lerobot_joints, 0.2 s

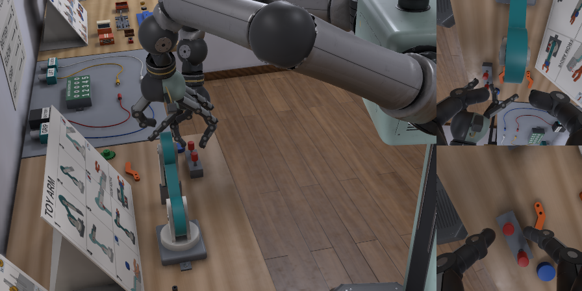R joints 84 37 -77 101 -84 1 162, 540 -103 100, 5 29 -96, 99 -15 1, 32, tips 0 -26 145, 23 103 129, 0 24 146, -23 103 129. L joints 124 23 -112 89 -67 34 -8, 581 61 249, 4 -23 -97, 98 20 -1, 42, tips 0 31 129, 23 -102 129, 0 -29 130, -23 -103 129. Torso joints 665. Base. Camera 442 1162 876, 2 -85 -53, -100 0 -4
{"right_j1.pos": 83.5, "right_j2.pos": 37.4, "right_j3.pos": -77.0, "right_j4.pos": 101.0, "right_j5.pos": -83.7, "right_j6.pos": 1.4, "right_j7.pos": 161.9, "right_grip.pos": 26, "right_thumb_x.pos": 0.0, "right_thumb_y.pos": -25.9, "right_thumb_z.pos": 144.6, "right_index_x.pos": 23.0, "right_index_y.pos": 102.7, "right_index_z.pos": 129.1, "right_middle_x.pos": 0.0, "right_middle_y.pos": 24.0, "right_middle_z.pos": 146.5, "right_ring_x.pos": -23.0, "right_ring_y.pos": 102.7, "right_ring_z.pos": 129.1, "left_j1.pos": 123.6, "left_j2.pos": 22.5, "left_j3.pos": -111.8, "left_j4.pos": 88.6, "left_j5.pos": -67.4, "left_j6.pos": 34.1, "left_j7.pos": -8.2, "left_grip.pos": 33, "left_thumb_x.pos": 0.0, "left_thumb_y.pos": 30.7, "left_thumb_z.pos": 129.0, "left_index_x.pos": 23.0, "left_index_y.pos": -102.1, "left_index_z.pos": 129.4, "left_middle_x.pos": 0.0, "left_middle_y.pos": -29.0, "left_middle_z.pos": 130.3, "left_ring_x.pos": -23.0, "left_ring_y.pos": -102.5, "left_ring_z.pos": 129.2, "t1.pos": 664.9, "forward.pos": 0.0, "left.pos": 0.0, "turn_left.pos": 0.0}

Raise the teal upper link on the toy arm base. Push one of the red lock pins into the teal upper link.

{"right_j1.pos": 83.5, "right_j2.pos": 38.3, "right_j3.pos": -78.4, "right_j4.pos": 101.6, "right_j5.pos": -81.6, "right_j6.pos": 1.7, "right_j7.pos": 161.6, "right_grip.pos": 26, "right_thumb_x.pos": 0.0, "right_thumb_y.pos": -25.4, "right_thumb_z.pos": 144.3, "right_index_x.pos": 23.0, "right_index_y.pos": 102.4, "right_index_z.pos": 129.4, "right_middle_x.pos": 0.0, "right_middle_y.pos": 24.1, "right_middle_z.pos": 146.4, "right_ring_x.pos": -23.0, "right_ring_y.pos": 102.4, "right_ring_z.pos": 129.4, "left_j1.pos": 122.9, "left_j2.pos": 22.6, "left_j3.pos": -112.0, "left_j4.pos": 88.7, "left_j5.pos": -66.9, "left_j6.pos": 33.4, "left_j7.pos": -8.2, "left_grip.pos": 33, "left_thumb_x.pos": 0.0, "left_thumb_y.pos": 30.6, "left_thumb_z.pos": 129.0, "left_index_x.pos": 23.0, "left_index_y.pos": -102.9, "left_index_z.pos": 129.7, "left_middle_x.pos": 0.0, "left_middle_y.pos": -29.2, "left_middle_z.pos": 130.3, "left_ring_x.pos": -23.0, "left_ring_y.pos": -103.1, "left_ring_z.pos": 128.7, "t1.pos": 664.7, "forward.pos": 0.0, "left.pos": 0.0, "turn_left.pos": 0.0}
